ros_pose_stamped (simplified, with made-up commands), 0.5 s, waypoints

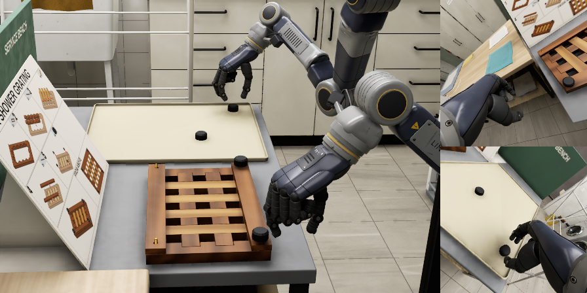R 302 -543 930, 0 0 -100, 100 3 0, 39, tips 15 20 124, 24 74 125, 6 74 125, -10 40 66, -21 39 59. L 420 310 1023, 0 0 -100, -100 0 0, 25, tips 14 -19 125, 15 -75 126, 7 -44 74, -10 -40 66, -21 -39 60. Base. Camera 733 1140 1545, -21 -89 -41, -98 22 2
right_pose: {position: {x: 0.3019, y: -0.5434, z: 0.9299}, orientation: {x: -0.696, y: -0.718, z: -0.001, w: 0.000}}
right_gripper: {position: 0.0392}
right_thumb: {thumb_x: 0.0153, thumb_y: 0.0198, thumb_z: 0.1243}
right_index: {index_x: 0.0236, index_y: 0.0740, index_z: 0.1250}
right_middle: {middle_x: 0.0060, middle_y: 0.0739, middle_z: 0.1251}
right_ring: {ring_x: -0.0097, ring_y: 0.0403, ring_z: 0.0661}
right_little: {little_x: -0.0211, little_y: 0.0386, little_z: 0.0592}
left_pose: {position: {x: 0.4197, y: 0.3101, z: 1.0227}, orientation: {x: 0.706, y: -0.708, z: -0.001, w: 0.001}}
left_gripper: {position: 0.0248}
left_thumb: {thumb_x: 0.0144, thumb_y: -0.0195, thumb_z: 0.1248}
left_index: {index_x: 0.0148, index_y: -0.0748, index_z: 0.1258}
left_middle: {middle_x: 0.0066, middle_y: -0.0437, middle_z: 0.0739}
left_ring: {ring_x: -0.0097, ring_y: -0.0400, ring_z: 0.0660}
left_little: {little_x: -0.0214, little_y: -0.0388, little_z: 0.0597}
base: {forward: 0.0000, left: 0.0000, turn_left: 0.000}

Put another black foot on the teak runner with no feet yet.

right_pose: {position: {x: 0.3038, y: -0.5421, z: 0.8981}, orientation: {x: -0.695, y: -0.719, z: -0.001, w: 0.001}}
right_gripper: {position: 0.0393}
right_thumb: {thumb_x: 0.0154, thumb_y: 0.0197, thumb_z: 0.1243}
right_index: {index_x: 0.0236, index_y: 0.0741, index_z: 0.1250}
right_ring: {ring_x: -0.0097, ring_y: 0.0400, ring_z: 0.0657}
right_little: {little_x: -0.0210, little_y: 0.0389, little_z: 0.0584}
left_pose: {position: {x: 0.4197, y: 0.3099, z: 1.0227}, orientation: {x: 0.705, y: -0.709, z: 0.000, w: 0.001}}
left_gripper: {position: 0.0245}
left_thumb: {thumb_x: 0.0145, thumb_y: -0.0203, thumb_z: 0.1249}
left_index: {index_x: 0.0147, index_y: -0.0747, index_z: 0.1258}
left_middle: {middle_x: 0.0066, middle_y: -0.0435, middle_z: 0.0740}
left_ring: {ring_x: -0.0098, ring_y: -0.0399, ring_z: 0.0659}
left_little: {little_x: -0.0209, little_y: -0.0386, little_z: 0.0595}
base: {forward: -0.0001, left: 0.0000, turn_left: 0.000}
